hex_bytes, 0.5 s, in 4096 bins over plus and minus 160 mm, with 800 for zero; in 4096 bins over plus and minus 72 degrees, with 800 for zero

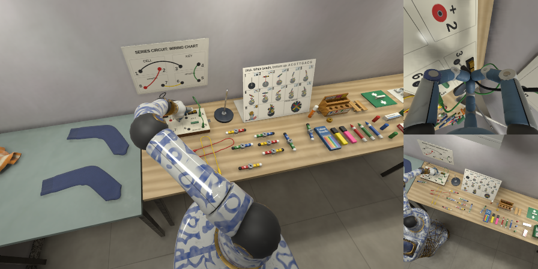R -91 733 712, 30 74 60, 38 -67 64, 4, tips 0 -10 132, 9 4 133, -9 5 133. Base. Head -14 53. Camera 813, 0 80 60, 100 0 0

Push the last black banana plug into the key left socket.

7EF794862800800800FFF800800800800800800800800800800800800800800
